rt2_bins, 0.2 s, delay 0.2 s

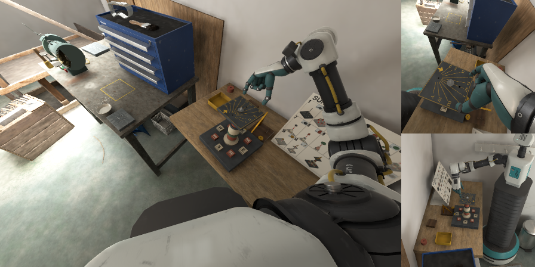R 424 -334 313, -27 26 -93, 92 35 -17, 56, tips 18 0 124, 15 99 125, 6 43 74, -10 40 66, -21 40 59. Base. Camera 62 -23 679, 55 -14 -82, -25 -97 0

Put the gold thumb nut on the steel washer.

0 128 128 128 128 128 128 67 128 127 128 128 128 128 128 128 128 128 128 128 128 128 128 128 128 128
